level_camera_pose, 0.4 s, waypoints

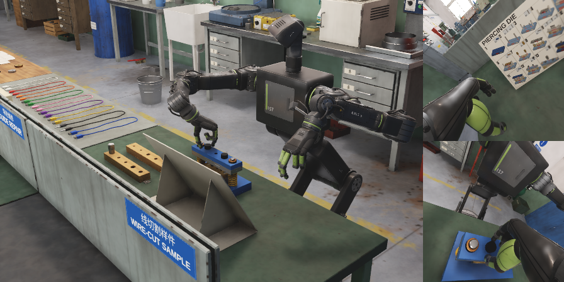R -39 790 1752, 1 100 1, 95 -1 31, 19, tips 15 23 124, 15 71 126, 6 43 74, -10 40 66, -21 39 60. L 238 730 1406, 0 100 0, 77 0 63, 68, tips 15 -5 124, 24 -88 126, 6 -89 125, -10 -40 66, -21 -39 59. Base. Camera 939, -1 41 91, 100 3 0
R490697688501600501595499531019t500500500i500500500m500500500r500500500l500500500 L560682602500600500577500563068t500500500i500500500m500500500r500500500l500500500 B500500500

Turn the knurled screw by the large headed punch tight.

R490698688500600501595499531012t500505500i500496500 L560682601500600500577500563068t500501500i500499500 B500499500
